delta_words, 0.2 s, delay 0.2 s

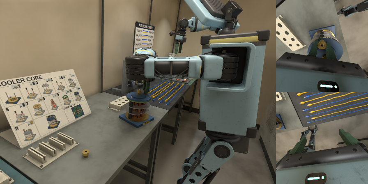R 329 88 1330, 0 100 0, 46 0 89, 110. L 76 314 960, 0 100 0, 38 0 -93, 26. Base. Camera 493, 3 32 95, 100 -9 0

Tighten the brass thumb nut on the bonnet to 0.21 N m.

R right 0 L right 0 cw 17 close 12 B500500500
